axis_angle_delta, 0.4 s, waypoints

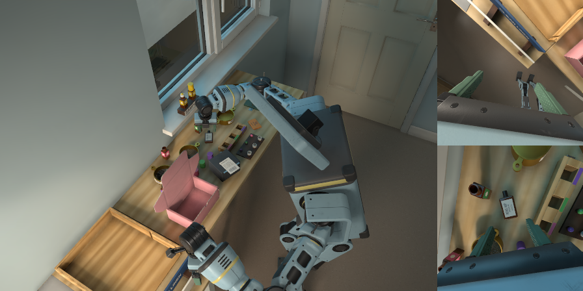R 507 -430 960, 1 -17 -98, -100 -5 0, 66. L 459 384 1114, 0 0 -100, 0 -100 0, 110. Base. Camera 291 927 2362, 8 -66 -75, -100 -6 -6

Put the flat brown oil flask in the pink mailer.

right position: 0.3 -3.6 -9.6; rotation: -0.06 -0.06 1.00 0.5
left position: 0.0 0.0 0.0
base: 0.0 0.0 0.0
